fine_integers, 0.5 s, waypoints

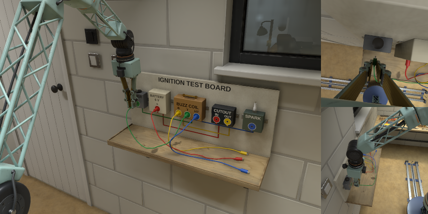R 833 144 187, 8 0 -100, 0 -100 0, 13. Camera -186 -646 706, 79 47 -39, 50 -86 -3
83318,14401,18690,-31363,-22,-1334,1322

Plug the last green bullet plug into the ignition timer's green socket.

83921,14393,18590,-31359,-45,-1421,9
